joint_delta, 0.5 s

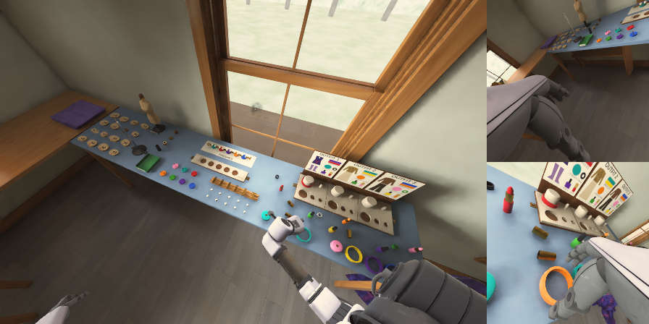R joints -18 -3 97 -39 -87 105, 259 -365 42, -1 -1 -100, -18 -98 1, 83, tips 15 -2 124, 25 96 125, 5 96 125, -11 40 66, -27 38 59. L joints -13 43 124 28 -68 24, 430 400 239, 0 0 -100, -100 0 0, 96, tips 15 12 123, 26 -105 124, 5 -106 125, -16 -106 122, -40 -102 103. Torso joints 584. Base. Camera 219 -43 908, 47 -35 -81, -59 -81 0

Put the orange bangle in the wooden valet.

R505506466509525520498t500501500i500498500m500498500r500501499l500500500 L500501500501501500500 B500500500
